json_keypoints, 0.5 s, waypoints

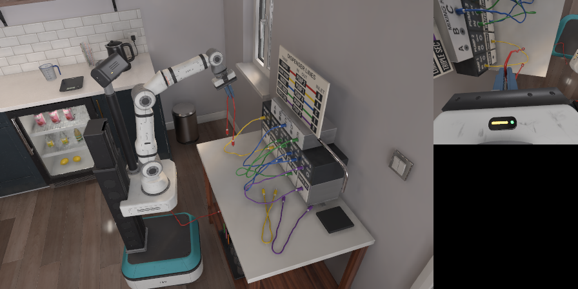R 521 106 1217, 33 1 -94, -92 -22 -32, 5. Base. Camera 333 -1244 1997, 6 78 -63, 99 -12 -6
{"arm": {"points": [481.7, 105.5, 1330.7, 532.6, 109.2, 1221.3, 509.4, 103.7, 1213.2]}, "base": [0.0, 0.0, 0.000]}

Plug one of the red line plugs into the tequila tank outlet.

{"arm": {"points": [543.4, 139.3, 1299.7, 593.9, 145.9, 1190.6, 575.1, 142.8, 1183.6]}, "base": [-0.1, 0.0, 0.000]}
